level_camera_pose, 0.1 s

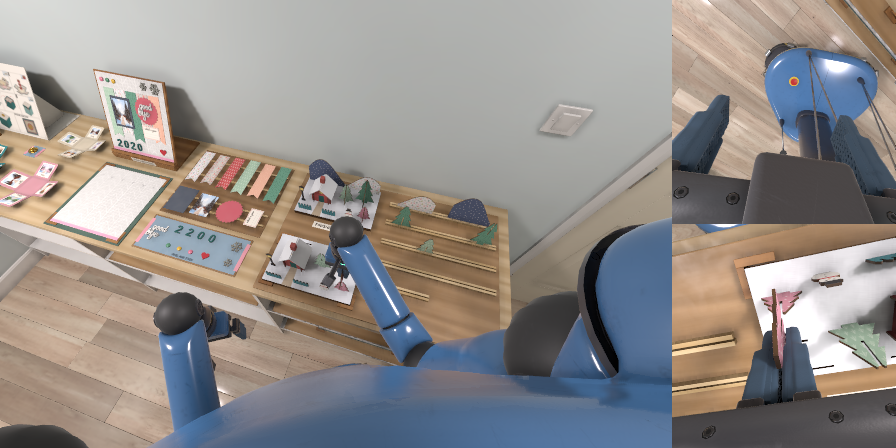R 23 767 327, 0 100 0, -96 0 29, 7. L -285 743 141, 1 100 0, 98 -1 22, 94. Base. Camera 898, 0 84 54, 100 0 0
R506692332500600500404500529007 L429686285501600500598499522094 B500500500

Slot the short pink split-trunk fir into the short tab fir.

R506696332500600500404500529000
